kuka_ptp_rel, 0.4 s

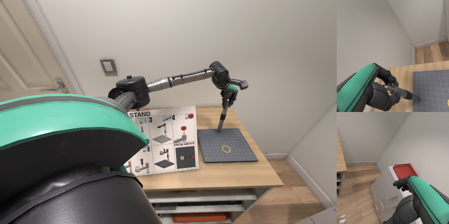R joints 31 94 -1 132 86 -80 43, 386 -299 389, 0 0 -100, 100 0 0, 96, tips 15 -12 123, 21 106 124, 4 106 125, -13 107 122, -28 104 102. L joints 73 53 -67 80 64 -60 22, 626 310 213, 0 1 -100, -100 8 0, 14, tips 16 -32 124, 24 -61 126, 6 -61 125, -10 -41 57, -21 -41 52. Torso joints 322. Base. Head 52 36. Camera 77 69 591, 47 63 -61, 78 -62 -4

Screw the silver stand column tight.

R: PTP_REL {A1 -1.66, A2 0.03, A3 1.64, A4 -0.02, A5 -0.01, A6 0.01, A7 0.09}
L: PTP_REL {A1 1.10, A2 -9.17, A3 7.14, A4 -23.78, A5 27.18, A6 -11.17, A7 -61.26}
L: GRIP(0.0)
L: SET_ring({ring_x -0.5, ring_y -1.1, ring_z -0.8})
L: SET_little({little_x -0.4, little_y -0.3, little_z -1.2})
